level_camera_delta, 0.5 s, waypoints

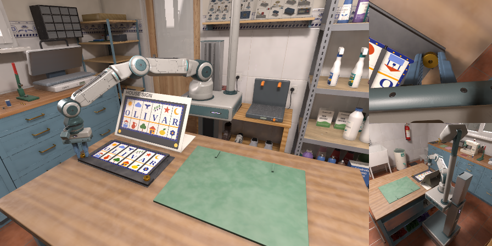R -476 501 756, 0 100 -1, -98 0 -17, 23. Base. Camera 531, -1 43 90, 100 3 0

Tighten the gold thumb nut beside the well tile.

R500500499500636499477
